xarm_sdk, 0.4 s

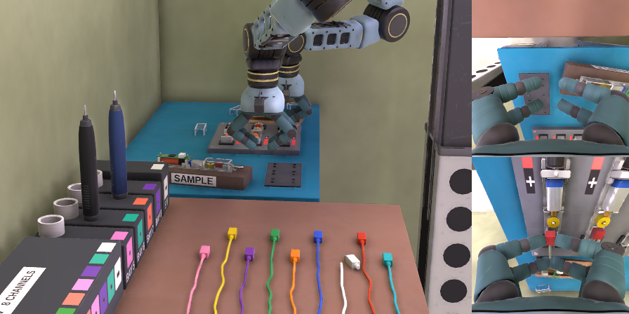R 265 -194 28, 0 -21 -98, 100 1 0, 8, tips 19 -12 108, 19 12 108, -19 5 108, -19 -7 108. L 301 207 75, 0 0 -100, 100 -3 0, 20, tips 18 18 109, 19 -19 109, -19 -18 109, -19 18 109. Base. Camera 222 1682 526, 8 -95 -30, -100 -9 0
right.set_servo_cartesian([265.2, -193.5, 27.7, 179.9, 12.1, 90.7])
right.set_gripper_position(60)
right.move_thumb(18.7, -11.9, 108.1)
right.move_index(18.6, 12.1, 108.2)
right.move_middle(-18.6, 5.0, 107.9)
right.move_ring(-18.6, -6.8, 108.0)
left.set_servo_cartesian([301.3, 206.6, 74.7, -179.8, 0.2, 88.2])
left.set_gripper_position(156)
left.move_thumb(18.5, 18.1, 108.8)
left.move_index(18.6, -18.6, 109.3)
left.move_middle(-18.6, -17.8, 109.0)
left.move_ring(-18.6, 18.1, 109.1)
base.move(0.0, 0.0, 0.0)

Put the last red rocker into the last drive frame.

right.set_servo_cartesian([267.9, -195.3, 26.6, 179.9, 12.2, 91.2])
right.set_gripper_position(0)
right.move_thumb(18.8, -8.6, 106.0)
right.move_index(18.6, 7.2, 105.4)
right.move_middle(-18.6, 1.0, 104.6)
right.move_ring(-18.6, -2.5, 104.7)
left.set_servo_cartesian([301.4, 206.4, 74.6, -179.8, 0.2, 88.2])
left.set_gripper_position(154)
left.move_thumb(18.5, 18.7, 108.9)
left.move_index(18.6, -18.4, 109.2)
left.move_middle(-18.6, -17.5, 109.2)
left.move_ring(-18.6, 17.7, 108.9)
